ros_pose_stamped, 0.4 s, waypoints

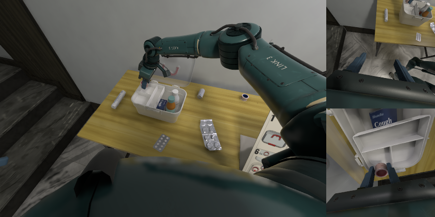R 636 -120 877, 18 20 -96, -78 63 -2, 35. L 377 350 988, 45 -45 -77, -71 -71 1, 80. Base. Head -19 51. Camera 101 -25 1348, 59 -21 -78, -33 -94 0
right_pose: {position: {x: 0.6360, y: -0.1202, z: 0.8772}, orientation: {x: -0.429, y: 0.893, z: 0.051, w: 0.127}}
right_gripper: {position: 0.0347}
left_pose: {position: {x: 0.3771, y: 0.3497, z: 0.9882}, orientation: {x: 0.870, y: -0.359, z: 0.311, w: 0.133}}
left_gripper: {position: 0.0798}
base: {forward: 0.0000, left: 0.0000, turn_left: 0.000}
head: {pan: -0.334, tilt: 0.893}

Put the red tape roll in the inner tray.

right_pose: {position: {x: 0.6365, y: -0.1143, z: 0.8457}, orientation: {x: -0.429, y: 0.893, z: 0.051, w: 0.128}}
right_gripper: {position: 0.0248}
left_pose: {position: {x: 0.3772, y: 0.3498, z: 0.9882}, orientation: {x: 0.870, y: -0.359, z: 0.311, w: 0.133}}
